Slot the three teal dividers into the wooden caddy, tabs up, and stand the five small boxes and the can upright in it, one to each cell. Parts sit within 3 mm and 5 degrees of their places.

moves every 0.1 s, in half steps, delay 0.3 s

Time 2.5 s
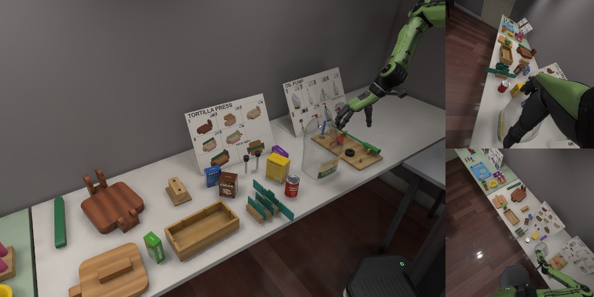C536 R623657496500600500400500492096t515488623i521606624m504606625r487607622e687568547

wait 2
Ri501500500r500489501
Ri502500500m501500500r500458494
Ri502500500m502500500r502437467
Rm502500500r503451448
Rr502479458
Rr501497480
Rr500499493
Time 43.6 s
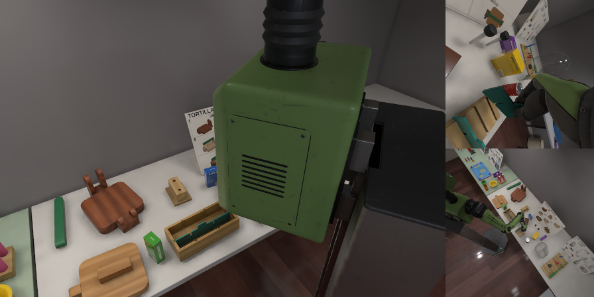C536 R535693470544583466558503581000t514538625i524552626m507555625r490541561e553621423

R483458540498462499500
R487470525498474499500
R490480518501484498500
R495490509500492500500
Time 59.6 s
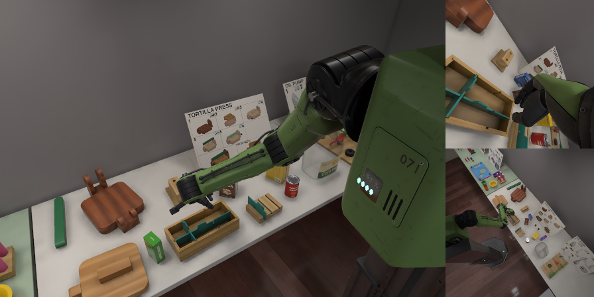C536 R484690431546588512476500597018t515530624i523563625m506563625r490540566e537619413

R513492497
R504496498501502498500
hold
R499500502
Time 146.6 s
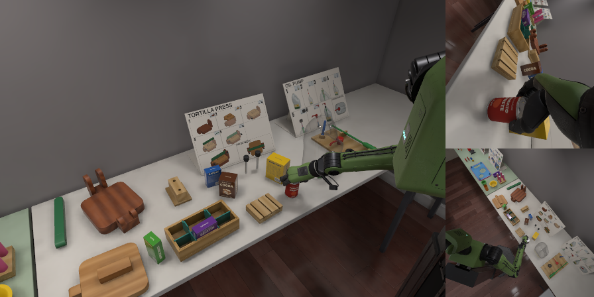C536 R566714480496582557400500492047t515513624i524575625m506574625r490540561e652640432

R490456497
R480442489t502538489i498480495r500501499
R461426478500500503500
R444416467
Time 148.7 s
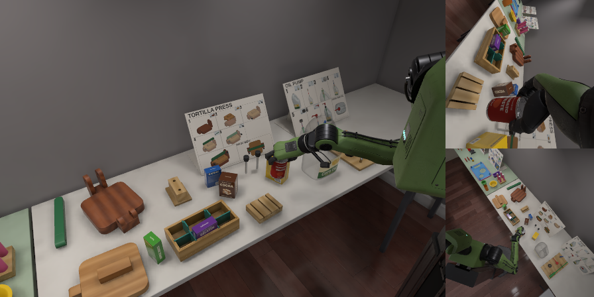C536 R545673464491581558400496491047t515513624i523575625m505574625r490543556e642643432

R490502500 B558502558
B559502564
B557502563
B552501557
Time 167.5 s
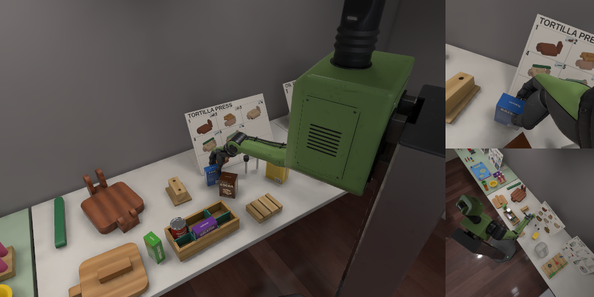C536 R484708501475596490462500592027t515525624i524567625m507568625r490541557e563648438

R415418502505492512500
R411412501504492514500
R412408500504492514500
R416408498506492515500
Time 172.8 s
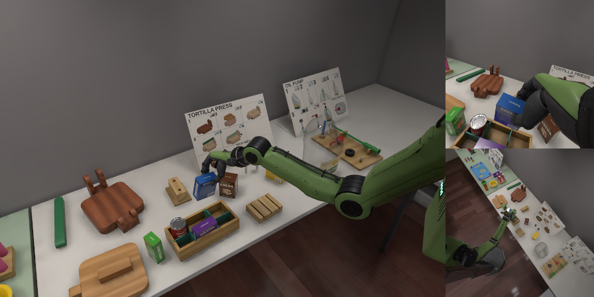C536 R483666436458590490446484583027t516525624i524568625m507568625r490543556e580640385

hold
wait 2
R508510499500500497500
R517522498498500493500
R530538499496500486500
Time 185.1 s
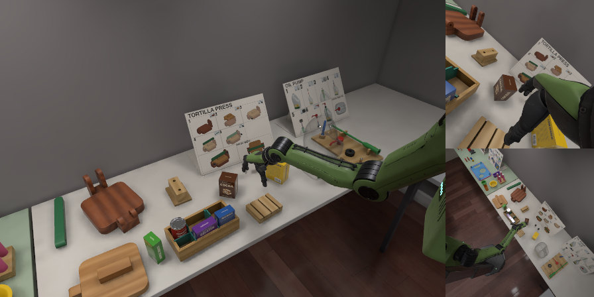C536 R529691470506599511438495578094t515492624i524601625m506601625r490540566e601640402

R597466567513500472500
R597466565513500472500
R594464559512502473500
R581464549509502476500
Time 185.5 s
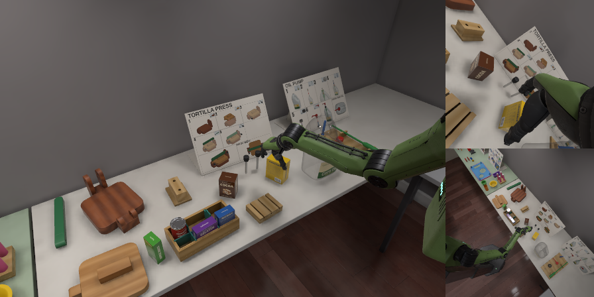C536 R550684485525595520437500578094t515492624i524601625m506601625r490540566e610636410

R568468538507502479500
R549476525504502485500
R534484518503502490500
R518490510502500494500
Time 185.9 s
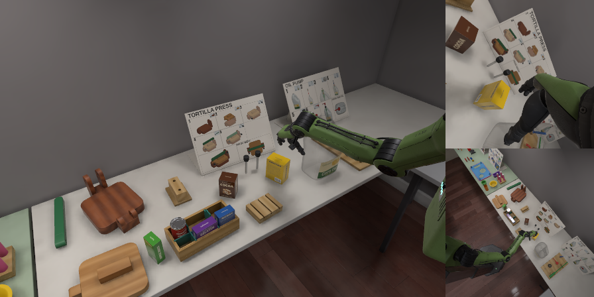C536 R567677496541588526438505578094t515492624i524601625m506601625r490540566e618632416

hold
hold
hold
B501500504
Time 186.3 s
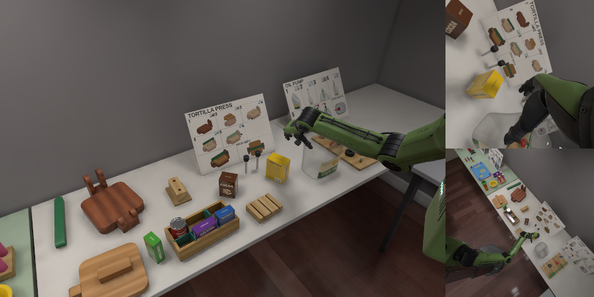C536 R572675498545585527439507579094t515492624i524601625m506601625r490540566e620630418

B504500514
B508500529
R494500501 B513501544
B517501557
R493500499 B520501566
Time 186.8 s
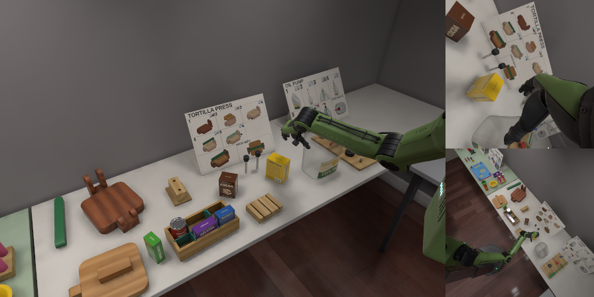C536 R564675497544585529436507576094t515492624i524601625m506601625r490540566e615630419

B521501572
B521501575
R500498497500500500500 B521502574
B520501570
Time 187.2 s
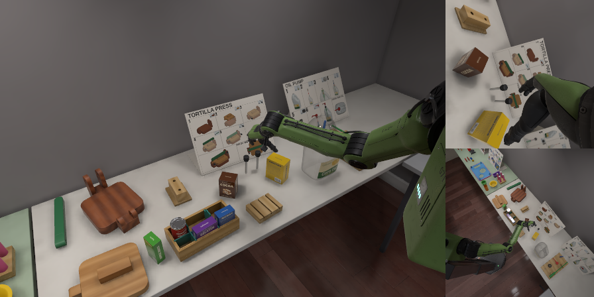C536 R524675489538585536423507563094t515492624i524601625m506601625r490540566e589630421

B518501561
B515501550
R504500501 B511501538
B507500522
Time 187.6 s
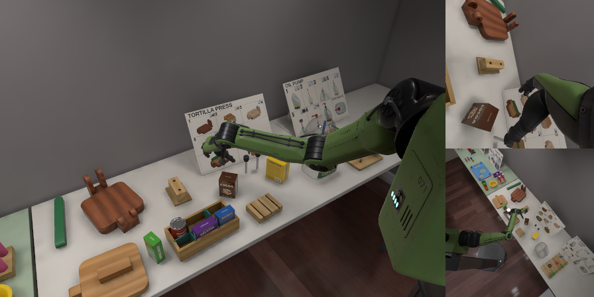C536 R483675472530585543412507546094t515492624i524601625m506601625r490540566e560630418

R504500501
R506498502
hold
R500500500
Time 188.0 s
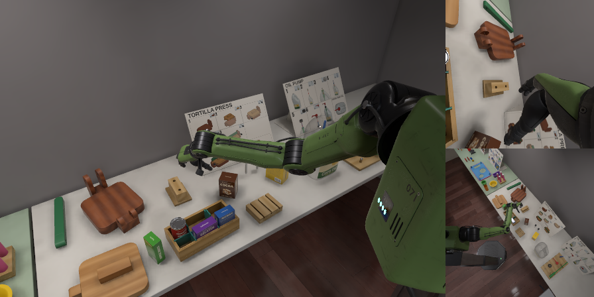C536 R469675463527585546409507540094t515492624i524601625m506601625r490540566e550630416

hold
hold
hold
hold
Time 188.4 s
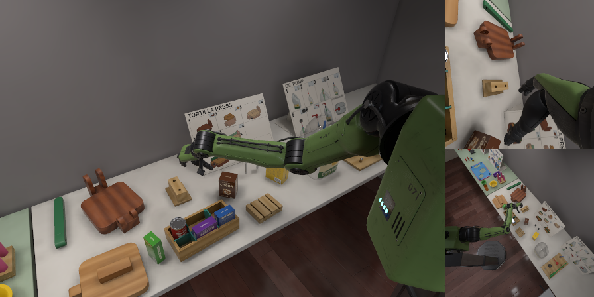C536 R469675464526585546409507540094t515492624i524601625m506601625r490540566e550630416

hold
hold
hold
R506508505502500501500
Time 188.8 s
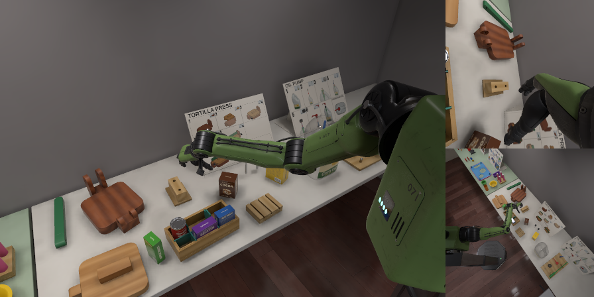C536 R469675464526585546409507540094t515492624i524601625m506601625r490540566e550630416

R514516511
R526530522504498501500
R537540531506496502500
R552554540507496504500
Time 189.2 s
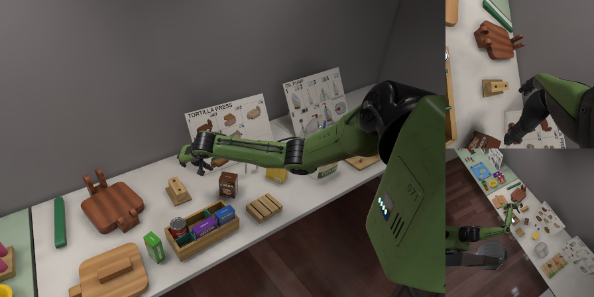C536 R470677465526585546408506540094t515492624i524601625m506601625r490540566e552630417

R564560545506494505500
R573562547506492505500
R575558544506490505500
R569546539505490504500
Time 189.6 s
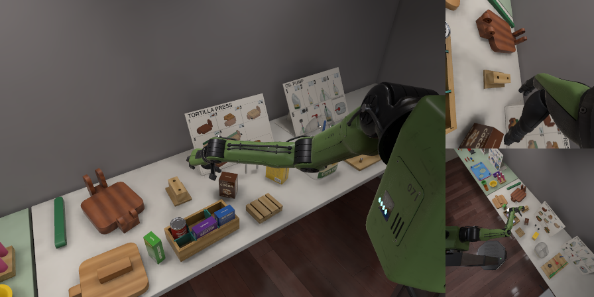C536 R480687473523583551407503537094t515492624i524601625m506601625r490540566e561631420

R558536530503492503500
R542524522502494501500
R528516513
R515506507500498500500
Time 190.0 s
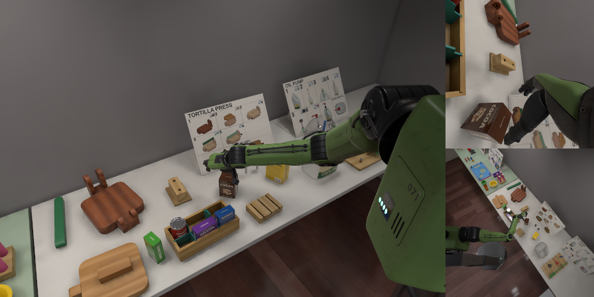C536 R494697481517582555405499531094t515492624i524601625m506601625r490540566e573629423

hold
hold
hold
hold
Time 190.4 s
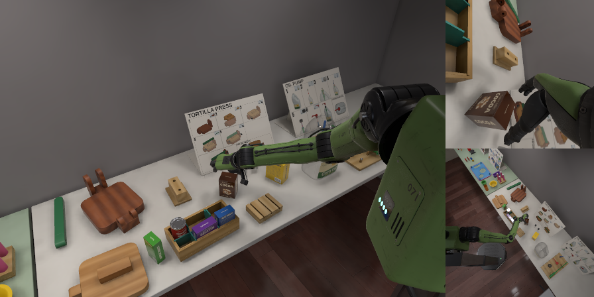C536 R498699483515582555404498529094t515492624i524601625m506601625r490540566e575628424

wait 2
R500510497
R500522497497498500500
R500532500
R500538503498498499500
R500536500498498499500
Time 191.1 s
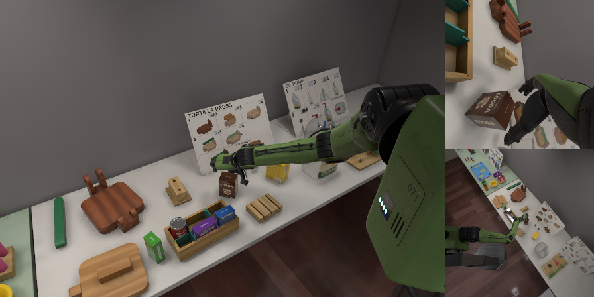C536 R498701483516582555404499529094t515492624i524601625m506601625r490540566e574629423

R498528499498498499500
R500522497
R501516498
R502508501500500500500
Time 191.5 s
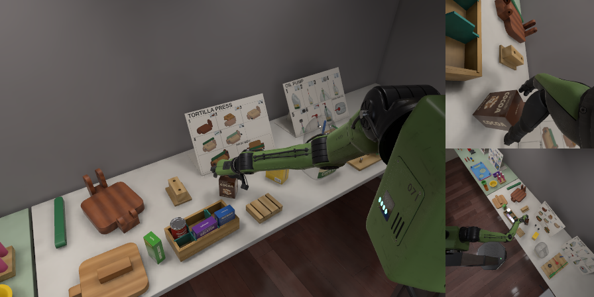C536 R498708483515583554404500527094t515492624i524601625m506601625r490540566e570632420

R500502500
hold
hold
hold
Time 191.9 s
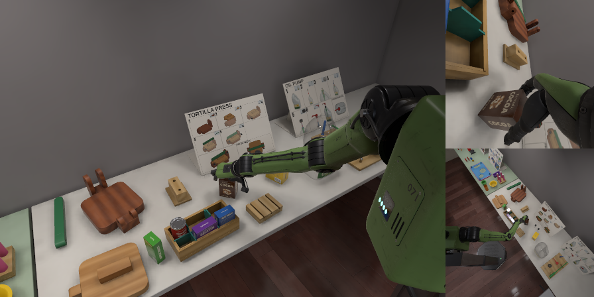C536 R498711483515583553404500527094t515492624i524601625m506601625r490540566e568632419

hold
R500500500
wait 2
R500500500t500505500i500495500m500495500
Rt500506500m500494500
Rt500506500i500495500m500494500
Rt500505500i500495500m500494500
Rt500506500i500495500m500494500
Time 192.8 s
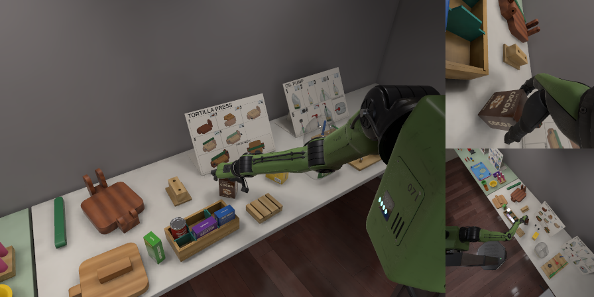C536 R498711483515583553404500527085t515497624i524597625m506597625r490540566e568632419

Rt500506500i500495500m500495500
Rt500506500i500495500m500495500
Rt500505500i500495500m500495500
Rt500501500i500495500m500495500
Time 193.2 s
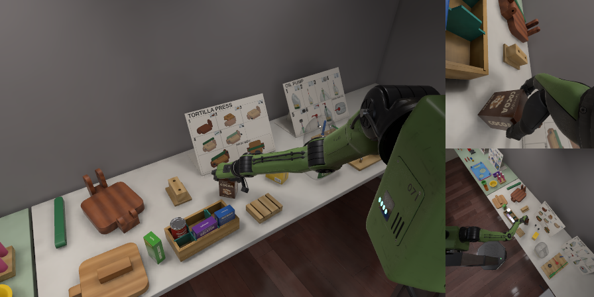C536 R498711483515583553404500527072t515503624i524591625m506590625r490540566e568632419

Rt500507500i500497500m500497500
Rt501522499i499491500m500491499r500500498
Rt502537494i499485499m500485497r500500497
Rt502539493i499482499m500482497r500500497
Rt502539492i499479498m500480496r500500497
Rr500500497
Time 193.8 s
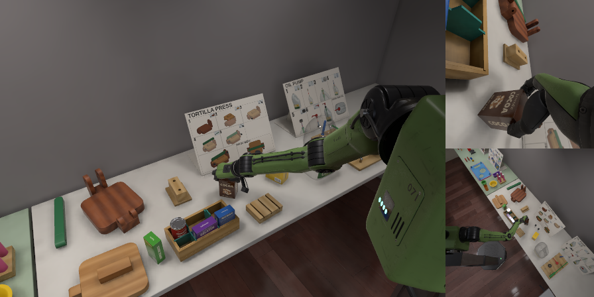C536 R498711483515583553404500527064t515508624i523587625m506587625r490540564e568632419

Rm499480496r500500497
Rr500501497
R500498500
R500490500t503539491r500501498
R500478500502502501500
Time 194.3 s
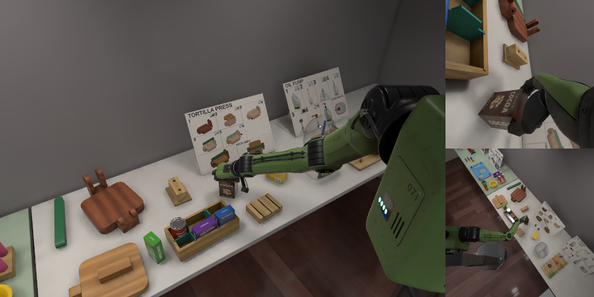C536 R498711483515583553404500527063t515509625i524586625m506586625r490541559e568632419

R498462499503502503500r500501498
R495444496503500503500
R485420490506498505500
R474398481506496508500
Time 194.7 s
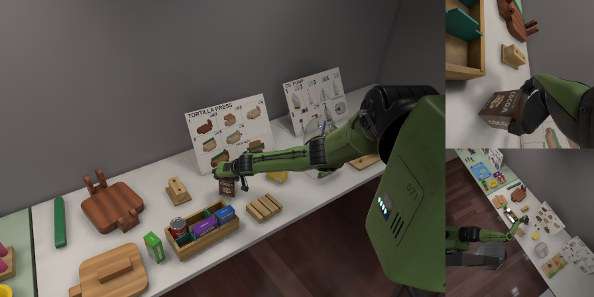C536 R498707483515583554404499528063t515509624i524586625m506586625r490542557e571631421

R470386465508496509500
R471388450505494509500
R477404442504492508500
R486424445503492505500
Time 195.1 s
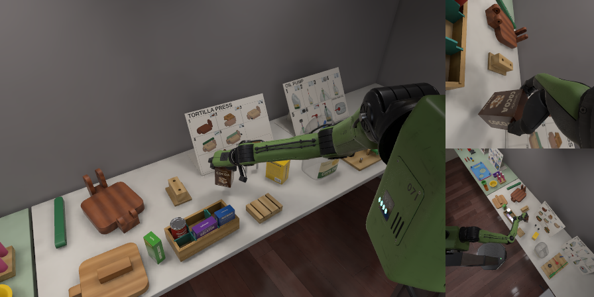C536 R493687479510581558404493526063t515509624i524586625m506586625r490542556e579623428

R493448455502494504500
R495468468
R500486482
hold
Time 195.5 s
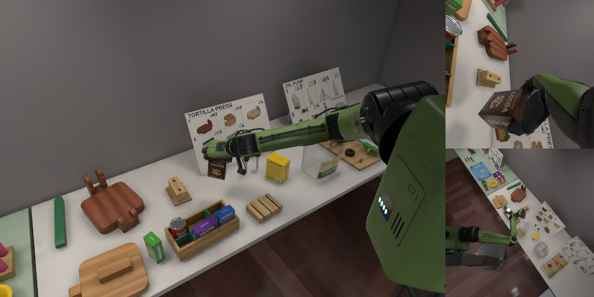C536 R490670469503580560403488520063t515509624i524586625m506586625r490542556e584615435

hold
hold
B502500503
B509500512
B518500526
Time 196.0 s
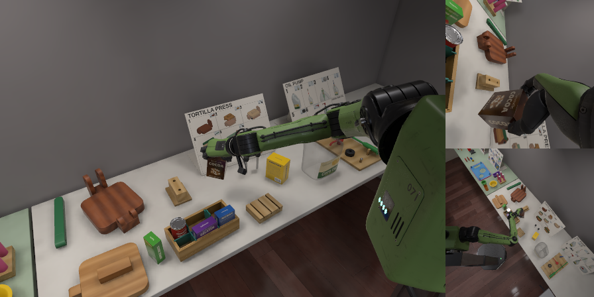C536 R489669467502580560403487520063t515509624i524586625m506586625r490542556e584614435

R491500498500498500500 B528501542
B537502555
R491500495 B544503565
B550503571
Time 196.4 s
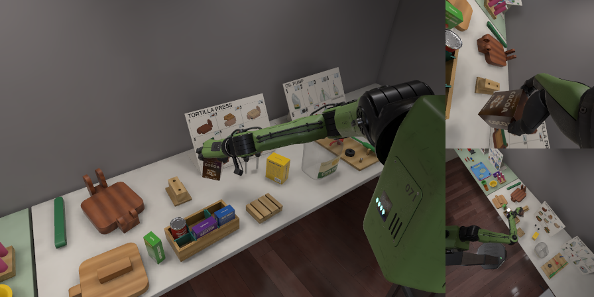C536 R479668462499580560402487516063t515509624i524586625m506586625r490542556e570614435

R497498495 B553504576
B555504579
B555505580
B554504576
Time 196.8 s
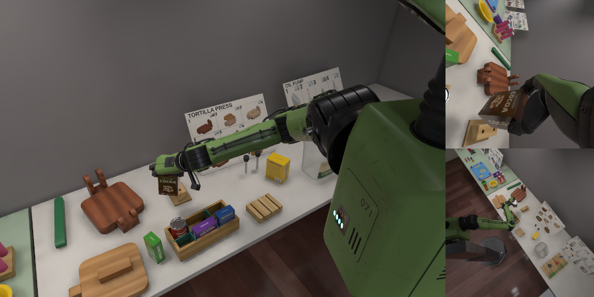C536 R435669438488580559401487497063t515509624i524586625m506586625r490542556e529614427

B550504570
B544503561
R506496499 B537503552
R506496502 B528502538
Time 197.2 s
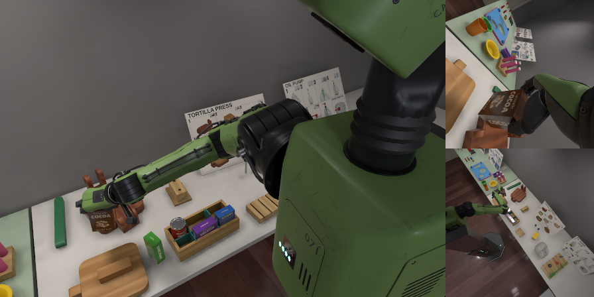C536 R389669399475580555404487474063t515509624i524586625m506586625r490542556e484615410

B519501525
R506496505 B509501510
R506496508 B499501503
B490501500
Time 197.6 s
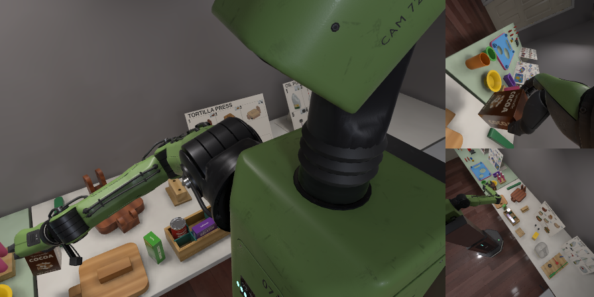C536 R366669369467580551409488461063t515509624i524586625m506586625r490542556e462615396

B481501502
B472501503
B463501505
B456500505
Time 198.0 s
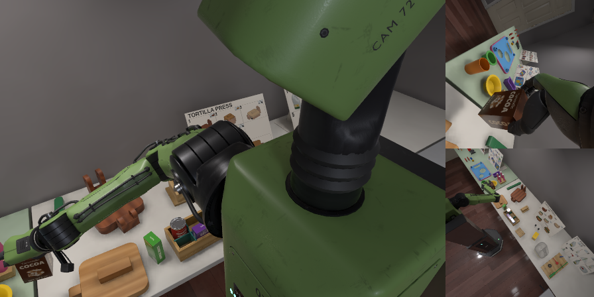C536 R367669369467580550409487461063t515509624i524586625m506586625r490542556e465614398

B449500505
B444500504
B438500503
R503498500 B433500504
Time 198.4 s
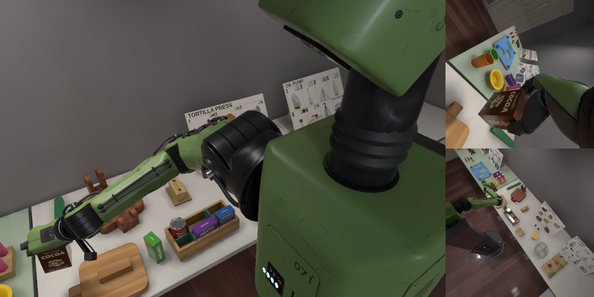C536 R381669377467580550409487460063t515509624i524586625m506586625r490542556e479614407

B430500503
B428500503
B426500503
B426499503
